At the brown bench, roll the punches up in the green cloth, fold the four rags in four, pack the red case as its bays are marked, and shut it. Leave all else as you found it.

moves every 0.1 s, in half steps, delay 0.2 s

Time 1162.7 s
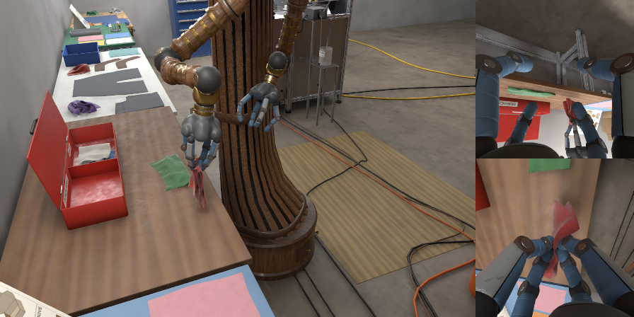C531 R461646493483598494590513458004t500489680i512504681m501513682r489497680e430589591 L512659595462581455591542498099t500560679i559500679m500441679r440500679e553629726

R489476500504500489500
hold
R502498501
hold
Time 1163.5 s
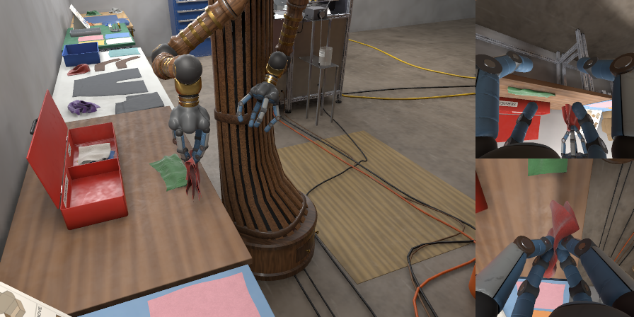C531 R458640493494600498591505458004t500489680i512504681m501513682r489497680e428586591 L512659595462581455591542498099t500560679i559500679m500441679r440500679e553629726

hold
hold
hold
hold
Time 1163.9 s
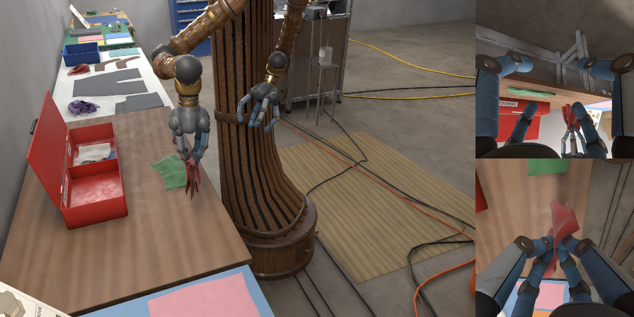C531 R458640493493600498591505458004t500489680i512504681m501513682r489497680e428586591 L512659595462581455591542498099t500560679i559500679m500441679r440500679e553629726

hold
hold
hold
hold
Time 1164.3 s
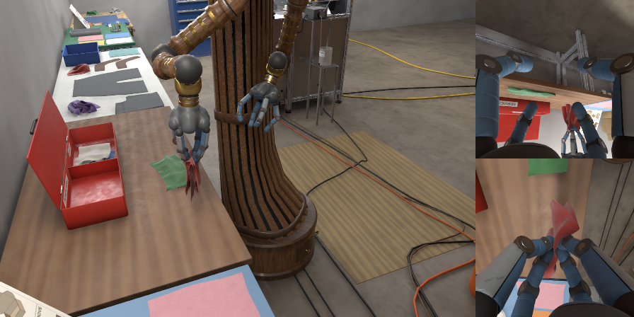C531 R458640493493600498591505458004t500489680i512504681m501513682r489497680e428586591 L512659595462581455591542498099t500560679i559500679m500441679r440500679e553629726

hold
hold
hold
hold
